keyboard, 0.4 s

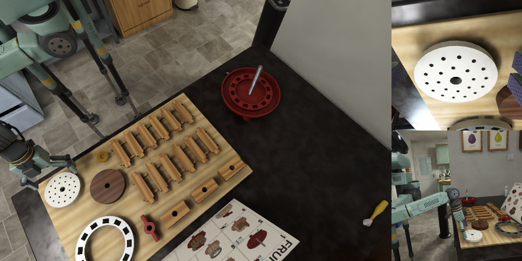R -481 741 150, 13 97 -22, 87 0 50, 120. Base. Camera 1551, 0 91 41, 100 0 0

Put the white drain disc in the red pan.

> d8 f24 s14
